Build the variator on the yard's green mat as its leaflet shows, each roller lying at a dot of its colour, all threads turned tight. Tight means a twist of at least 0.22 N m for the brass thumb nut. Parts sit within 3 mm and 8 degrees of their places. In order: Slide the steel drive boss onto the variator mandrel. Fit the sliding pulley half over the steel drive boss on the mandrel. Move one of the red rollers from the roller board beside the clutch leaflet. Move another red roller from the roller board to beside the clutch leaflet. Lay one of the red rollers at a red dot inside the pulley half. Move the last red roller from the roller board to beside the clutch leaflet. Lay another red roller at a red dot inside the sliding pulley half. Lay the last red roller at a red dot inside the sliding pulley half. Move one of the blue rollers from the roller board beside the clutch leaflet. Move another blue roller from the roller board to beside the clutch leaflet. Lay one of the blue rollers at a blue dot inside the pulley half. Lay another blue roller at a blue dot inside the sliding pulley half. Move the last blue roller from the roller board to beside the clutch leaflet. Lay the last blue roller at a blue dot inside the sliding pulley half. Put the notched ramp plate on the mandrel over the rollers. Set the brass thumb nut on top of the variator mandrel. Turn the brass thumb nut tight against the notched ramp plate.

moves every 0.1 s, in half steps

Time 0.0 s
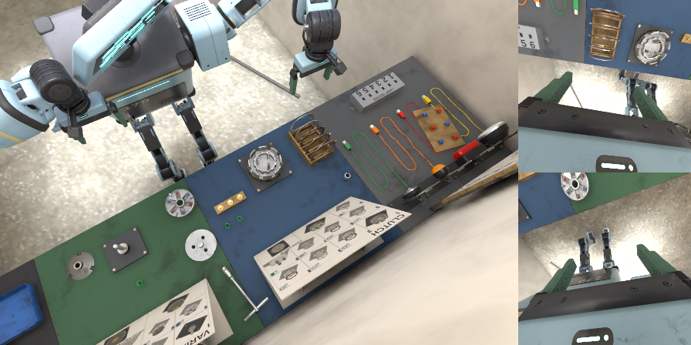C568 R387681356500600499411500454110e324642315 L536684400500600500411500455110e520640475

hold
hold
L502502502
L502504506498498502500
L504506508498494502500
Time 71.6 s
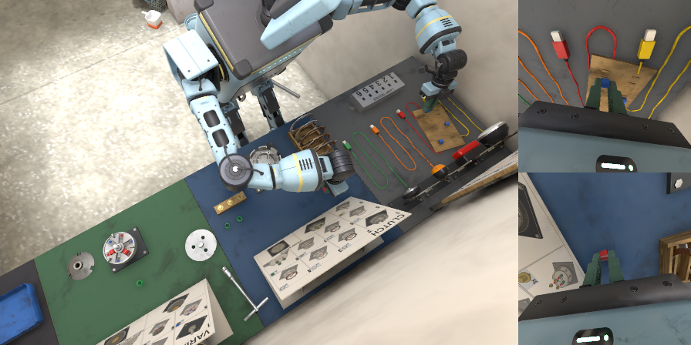C568 R557752338501600500456500590014e480694330 L667750421508597475595500530014e631684503

R496402500 L466416502504512498500
R484396496 L444436476506520496500
R468400490 L424466450508528496500e510490468
R446414484502506500500 L414488434510532496500e516492444
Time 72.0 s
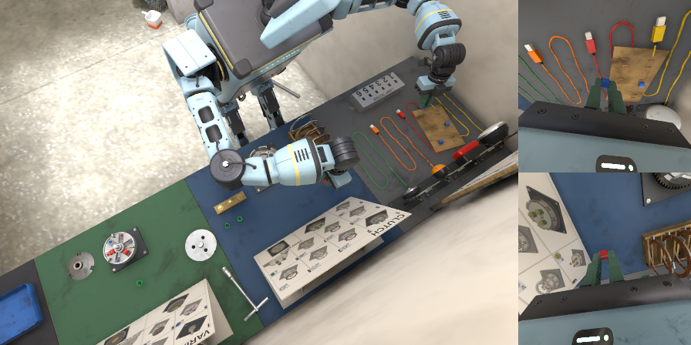C568 R552727336501600500456501590014e477683327 L653737414507597478599496512014e631682501

R426432480502514502500 L414498432508534494500e514496440
R408460476500524502500 L414502432508534494500e512502434
R400482472500534500500 L414502432508534496500e510498424
R394502472502538502500 L414504432508534498500e508500420
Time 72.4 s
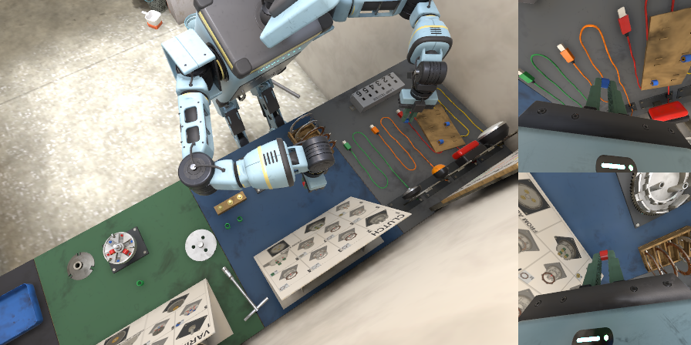C568 R531720331501600500476500597014e459679323 L634737399506598483599492486014e634681486

R392500472500540502500 L416500432508534498500e504498416
R394498472500538502500 L416502434508534496500
R394496472500538500500 L414500432506534496500
R392502472502540500500 L414504432506534498500
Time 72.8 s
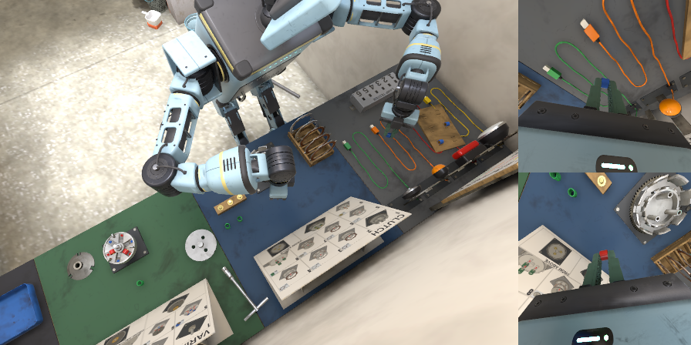C568 R507720325501600500506500600014e435681323 L615738383504599488591491460014e634681466

R394502472502540502500e396494526 L416502432508534498500
R394500472500538502500 L416502432508534498500
R394500472500538500500 L414502432506534500500
R392502472500538500500 L414504434506532500500
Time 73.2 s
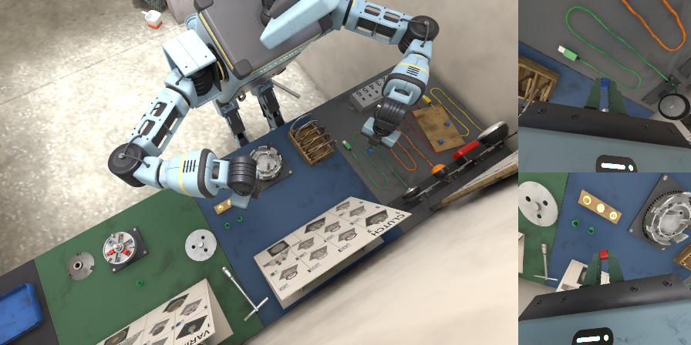C568 R484720318501600500535500594014e412680330 L597738368502600493577494437014e627681444

R392498472500540502500 L416500432506534500500
R392498472500540502500 L416502432506534500500e442494410
R394500472500538502500 L416502432506534500500
R392500472500538502500 L414504432504534500500
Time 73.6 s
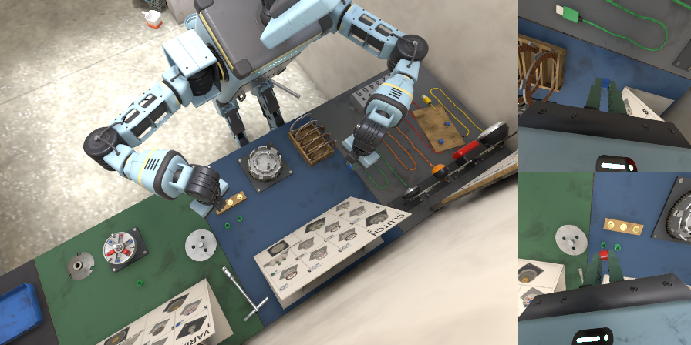C568 R463720313500600500559500581014e393679342 L580738354501600497561497421014e614681424

R394500474500538500500 L416514436504530500500
R394500474500540500500 L424528440504522500500
R394500472500540502500 L432540446502514500500
R394500472500538502500 L450542460
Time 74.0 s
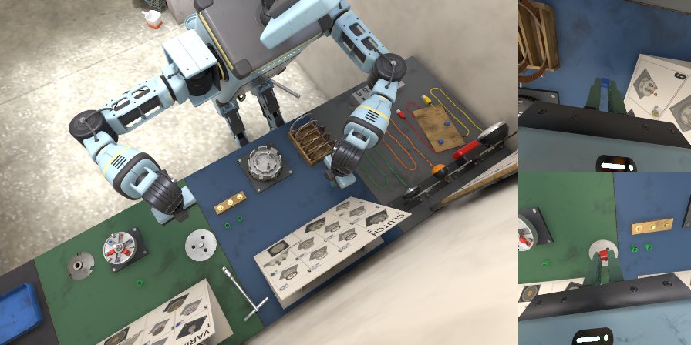C568 R436720306500600501582500557014e382678355 L561745340500600500545500411014e597684409

R394500472500538500500e466502544 L470532476498502500500
R394500474498538500500 L486518490
R394500474498538502500
R394500474500538502500
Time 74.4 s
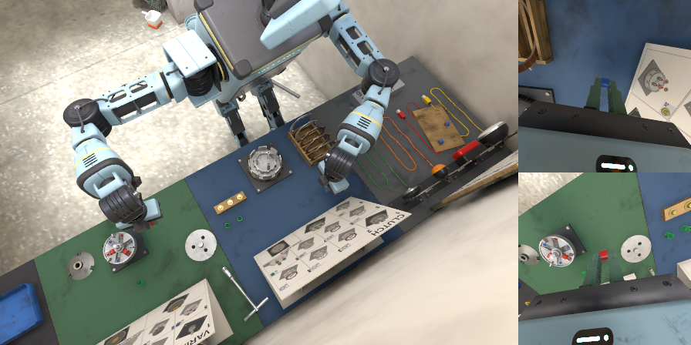C568 R413720300500600501595500530014e375678364 L559749338500600499545499411014e592687406

R394504474500538502500
R396516474500534502500
R402532476500526502500e494504512
R412548478498516500500e496508506
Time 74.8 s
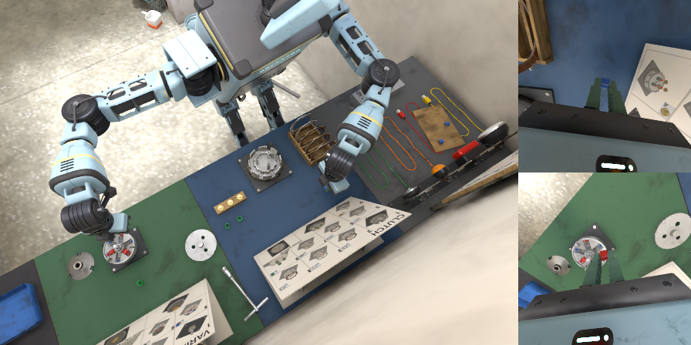C568 R390725294500600501600500507014e374677368 L559749338500600499545499411014e592687406

R424556480498508500500
R446548486
R468534492500500502500
R486518496
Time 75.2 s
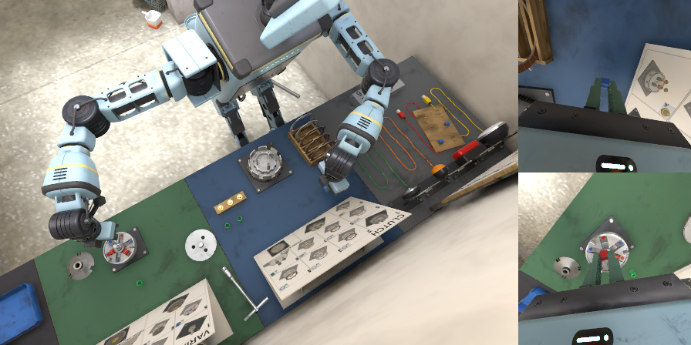C568 R380734291500600501600500505014e374678367 L559749338500600500545499411014e592687406

hold
hold
hold
L500500498
hold
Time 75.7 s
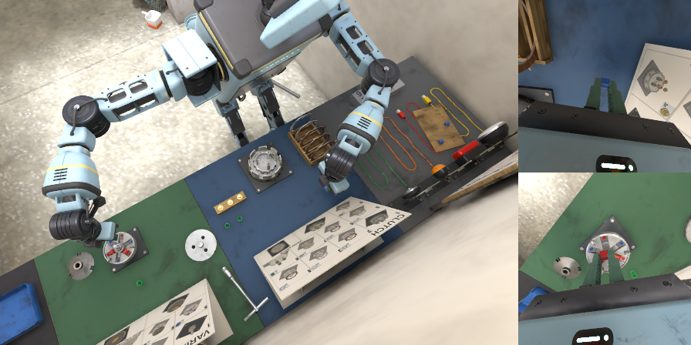C568 R380735291500600501600500505014e374678367 L559749337500600500545499411014e592687406

L500500500
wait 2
R502520500 L500516500
R504538500498502500500 L500532500
R504538500 L500538500502500502500
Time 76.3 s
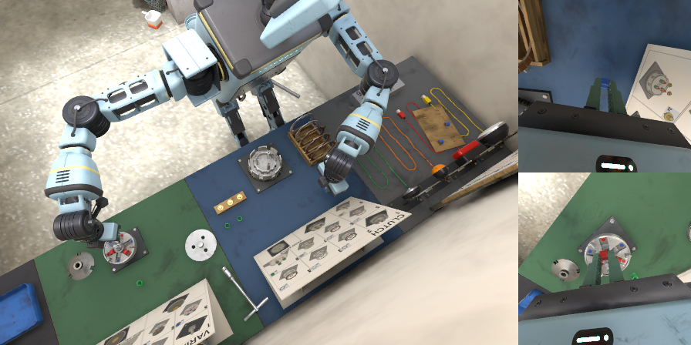C568 R380739291500600500600500504014e374678367 L559752337500600500545500411014e592689406

R502530500 L500534500
R500526500500502500500 L500526500
R500522500 L500516500
R500522500 L500508500
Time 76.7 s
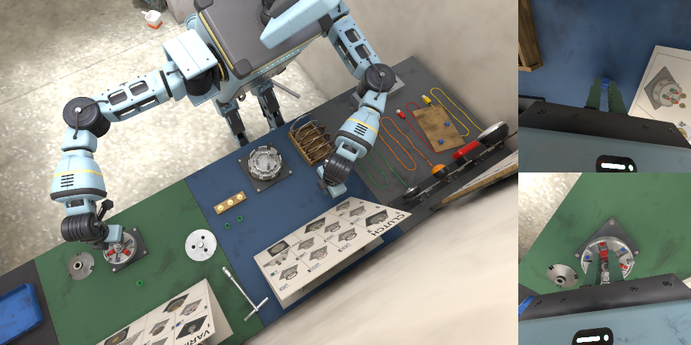C568 R380745291500600500600500503014e374678367 L559758337500600501545501411014e591692406

R500520500500500500510 L500502500500500500516
R500512500500500500503
hold
hold
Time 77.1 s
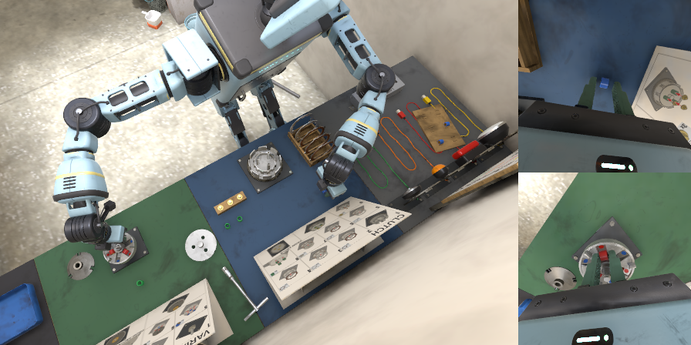C568 R380748291500600500600500503017e374678366 L559758337500600501545501411030e591692406

hold
L500500500
hold
hold
R498476500 L500474500
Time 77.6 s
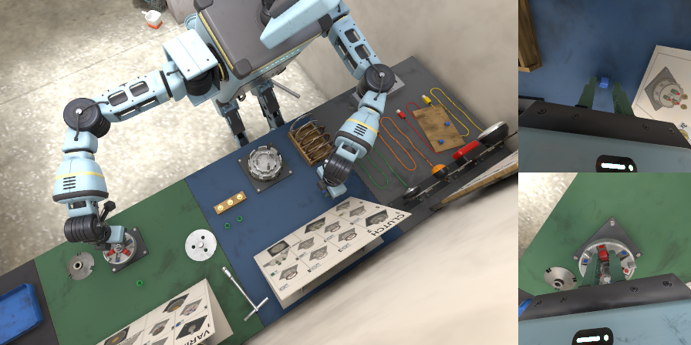C568 R380748291500600500600500503017e374678366 L559758337500600500545501411030e591692406

R500448502 L502446502
R514426506e494502512 L512424508498496498500
R530416508500498500500 L528418518496490498500
R552420512500494500500 L554438534494482500500
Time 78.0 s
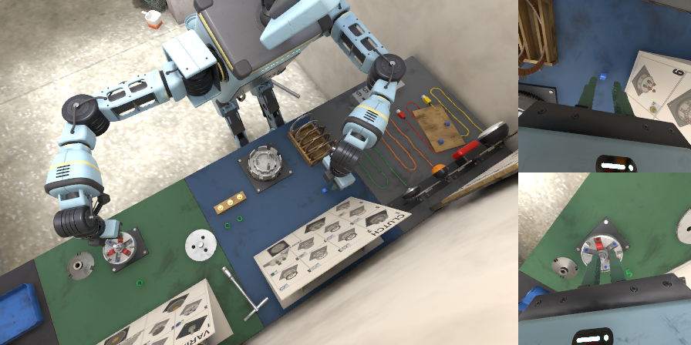C568 R385730292500600499600500504017e373678369 L563741340500600498550498413030e596684408

R574436518500488500500 L578468548492474500500
R594460522500478500500 L590490556492470498500
R602484524502468500503 L592496556492470500500
R606498524502462498500 L592500556490470500500
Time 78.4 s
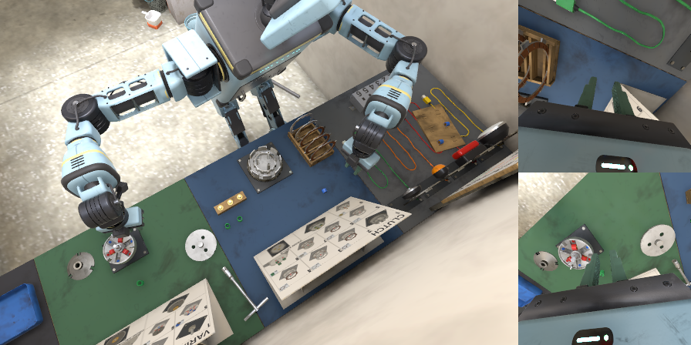C568 R405723298499600499597501523020e374677368 L583739353502600491568492427030e614682423

R606502526502462498500 L592500556490470500500e564494584
R606500526500462500500 L592500556490470500500
R606500526500462500500 L590498556490470502500
R606500526502460498500 L590500558490470504500
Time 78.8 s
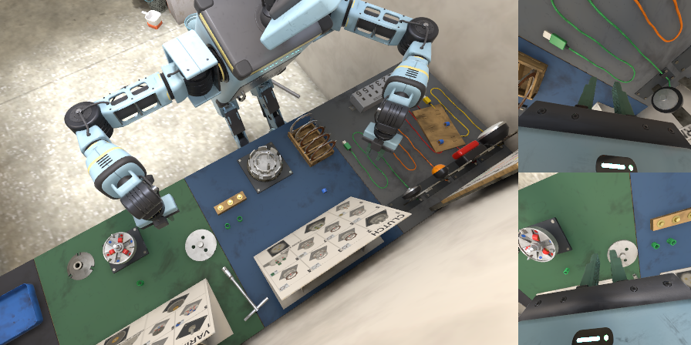C568 R429723304500600499586501551020e377678362 L603738365505599484583487446030e627681443

R606500526502460498503 L592500556490470502500
R604500526500462500500 L592500556490470502500
R606500526500462500500 L592500556490468504500e522498590
R608500526500462498500 L592500556490470504500
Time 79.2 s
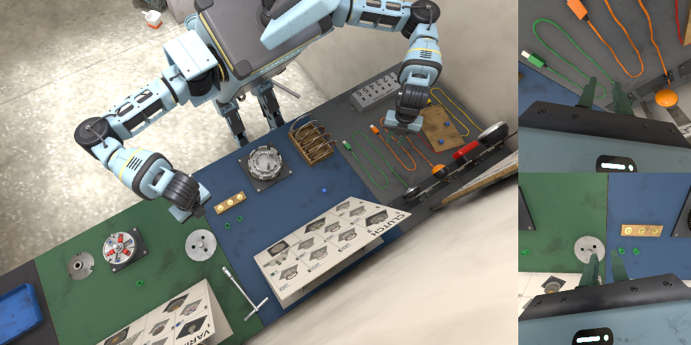C568 R449723309499600499570501572023e385679350 L621739377507597478593486465030e633682463

R606500526500462498500e556504442 L590498556490472504500
R606502526502462500500e566498440 L592500556488470506500
R604500526502462500500 L592500556488470506500
R604500526500462500503 L592500556490470506500
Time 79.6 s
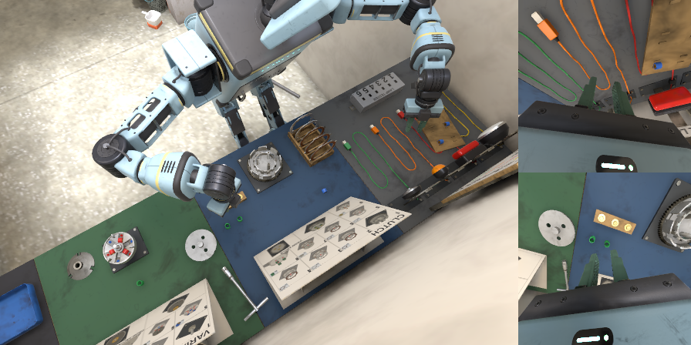C568 R475723316500600500542500591024e400680337 L644738391509595471599488491030e634683482

R606500526500462498500 L590498556488472506500
R606500526500462498500 L592500556488472506500
R606500528500462500500 L592500556488470506500
R604500526500462500500e598498466 L590502554488472508500
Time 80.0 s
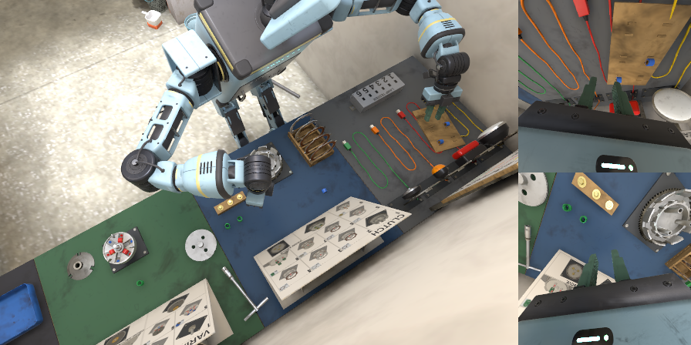C568 R499723322500600500514500599026e420681327 L664738404512593464599493515030e633684495

R604502526500460498500e598494474 L592508552488474508500
R604500526500462498503 L588524542490480506500
R606500528500462500500 L584536530494486504500
R606502528500462500500 L564540514498492502500
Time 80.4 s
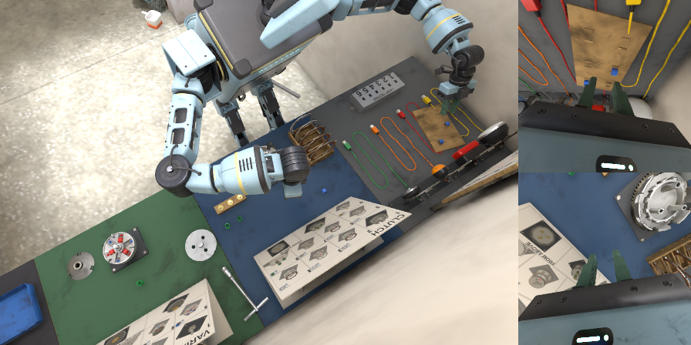C568 R522723328500600500484500599029e443681322 L683744413513591460596499528030e632685498

R604502526500462498500 L540534504
R600510526500464498500 L518518502
R598522526500468500500
R590546524500476500500 L500500500
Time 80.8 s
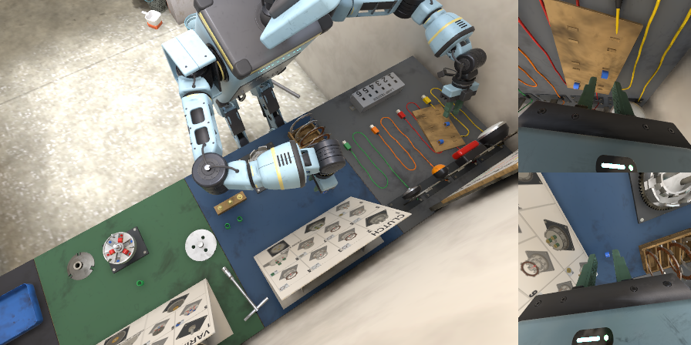C568 R544727334500600500459500591029e466682324 L686747413513591460596499529030e633687495

R578566520500486498500
R562578516498494498500
R546576510
R532560508
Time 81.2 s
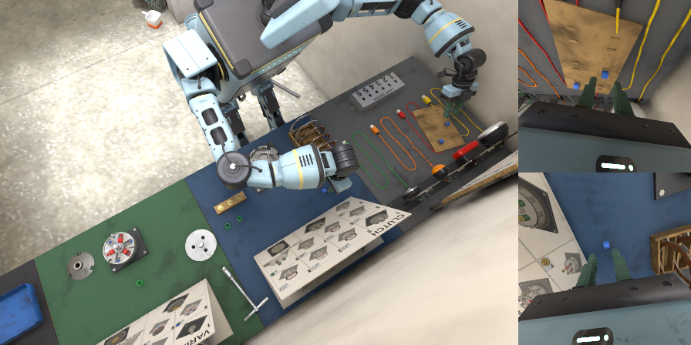C568 R557743337500600500455500589029e480689329 L686747413513591460596499529030e633687495

R520538504
R510520502
hold
hold
hold
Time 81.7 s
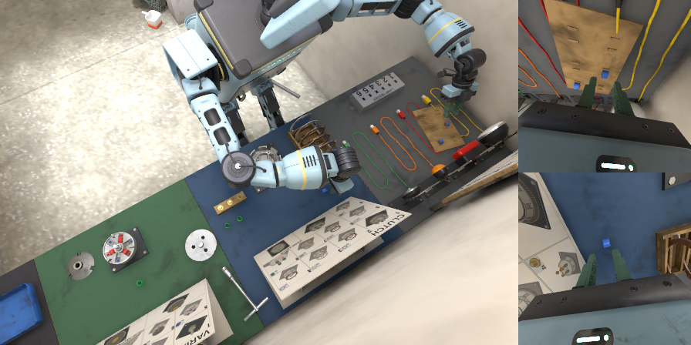C568 R559746338500600500455500589029e482692331 L686747413513591460596499529030e633687495

hold
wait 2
R498516502 L502514494498498502500
R496534504 L504528488
R496542506 L504532484
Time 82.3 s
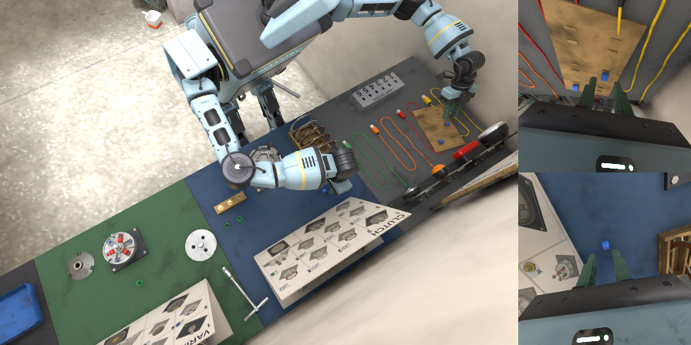C568 R559750338500600500455500589029e482694331 L687750412513590459595500530030e633688493

R498540504 L504530484500500502500e504504476
R498534502e502510502 L504526488
R498524502 L504518492
R500510500500500500500 L502510496
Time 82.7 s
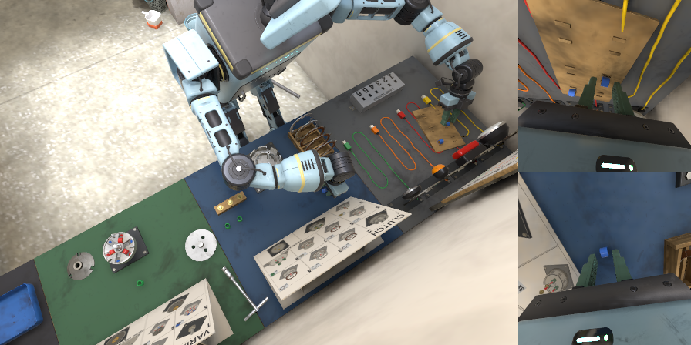C568 R558757339501600500455500589029e482696331 L688756409512591459595501530030e633689489

R500506500 L500504498
hold
R500500500500500500471 L500500500500500500470
hold
